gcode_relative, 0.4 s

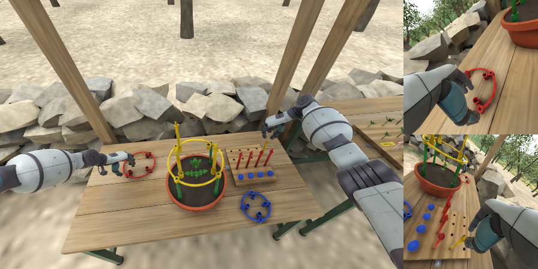R 806 -350 224, -1 0 -100, 20 98 0, 7, tips 21 38 153, 24 77 155, 9 55 93. L 645 483 68, 1 0 -100, -88 48 -1, 61, tips 22 -17 153, 34 -98 155, 9 -98 154. Head 3 46. Camera 136 4 909, 70 4 -72, 5 -100 0

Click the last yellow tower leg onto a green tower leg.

T1 G91 G1 X0.8 Y0.0 Z-21.4 A0.0 B0.0 C0.0 S7.0
T2 G91 G1 X0.0 Y0.0 Z0.0 A0.0 B0.0 C0.0 S60.7
